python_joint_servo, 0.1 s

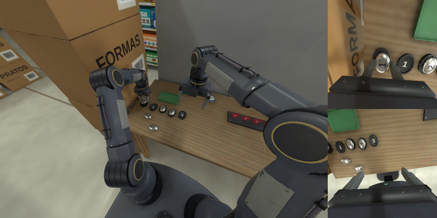R joints -45 40 -4 66 -12 88 44, 441 69 1105, 0 0 -100, 0 -100 0, 110. L joints 22 40 -1 72 -21 62 -9, 530 434 885, 0 0 -100, 8 -100 0, 43. Torso joints 491. Camera 43 35 1501, 58 27 -77, 42 -91 0
right.servo_j([-0.785, 0.691, -0.069, 1.151, -0.216, 1.539, 0.760])
right.gripper.move(0.110)
left.servo_j([0.382, 0.698, -0.017, 1.254, -0.358, 1.077, -0.158])
left.gripper.move(0.043)
torso.move(0.491)

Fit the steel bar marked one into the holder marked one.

left.servo_j([0.330, 0.653, -0.011, 1.302, -0.368, 1.095, -0.135])
left.gripper.move(0.034)
